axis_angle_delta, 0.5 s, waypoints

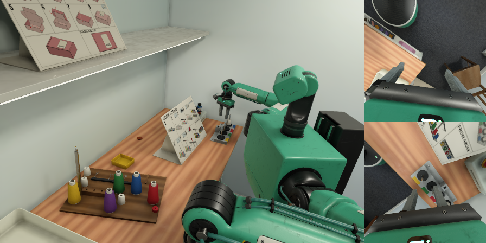R 88 -777 185, 0 -1 -100, 59 -81 1, 43. L 432 488 385, 0 0 -100, 0 100 0, 110. Base. Camera 515 779 881, -9 -90 -43, -99 6 8

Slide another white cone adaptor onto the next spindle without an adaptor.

right position: 8.7 12.8 0.0; rotation: 0.07 -0.06 1.00 4.6
left position: 0.0 0.0 0.0
base: 0.0 0.0 0.0
